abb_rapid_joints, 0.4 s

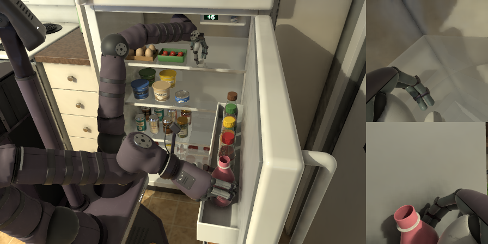R joints -9 -15 22 143 -93 29 161, 502 -42 26, 53 58 -62, 74 -67 0, 58, tips 15 5 140, 24 78 141, 6 78 141, -9 32 71, -22 32 63. L joints 85 -5 33 88 -25 40 30, 330 749 22, 12 7 -99, -32 -94 -10, 48, tips 15 -11 140, 24 -74 140, 6 -75 140, -9 -32 69, -22 -32 62. Torso joints 198. Camera 508 -546 585, -17 79 -59, 98 19 -2
T_ROB_R: MoveAbsJ [-9.0,-15.0,22.4,143.2,-92.8,29.2,160.7], vmax, fine, tool0;
T_ROB_R: g_MoveTo 57.8;
T_ROB_R: Set_thumb [15.4,4.7,139.8];
T_ROB_R: Set_index [24.0,77.5,140.8];
T_ROB_R: Set_middle [6.2,77.6,140.9];
T_ROB_R: Set_ring [-8.8,32.2,70.7];
T_ROB_R: Set_little [-22.1,31.7,62.9];
T_ROB_L: MoveAbsJ [84.6,-4.8,33.4,87.6,-25.4,39.7,30.0], vmax, fine, tool0;
T_ROB_L: g_MoveTo 48.4;
T_ROB_L: Set_thumb [15.3,-11.1,139.8];
T_ROB_L: Set_index [23.5,-74.2,140.5];
T_ROB_L: Set_middle [6.5,-74.9,140.1];
T_ROB_L: Set_ring [-8.7,-32.0,69.4];
T_ROB_L: Set_little [-22.3,-31.7,62.2];
Set_torso [197.9];

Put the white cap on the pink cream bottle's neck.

T_ROB_R: MoveAbsJ [-8.9,-14.9,22.3,143.2,-93.2,28.9,160.8], vmax, fine, tool0;
T_ROB_R: g_MoveTo 40.7;
T_ROB_R: Set_thumb [16.4,28.6,137.0];
T_ROB_R: Set_index [22.3,65.8,138.0];
T_ROB_R: Set_middle [6.2,65.1,137.3];
T_ROB_R: Set_ring [-8.8,32.2,66.5];
T_ROB_R: Set_little [-22.1,31.7,59.9];
T_ROB_L: MoveAbsJ [84.2,-3.5,33.7,85.9,-25.6,42.1,29.7], vmax, fine, tool0;
T_ROB_L: g_MoveTo 47.0;
T_ROB_L: Set_thumb [15.3,-9.5,140.3];
T_ROB_L: Set_index [23.5,-74.8,141.0];
T_ROB_L: Set_middle [6.5,-74.7,140.8];
T_ROB_L: Set_ring [-8.7,-32.1,70.4];
T_ROB_L: Set_little [-22.3,-31.7,63.2];
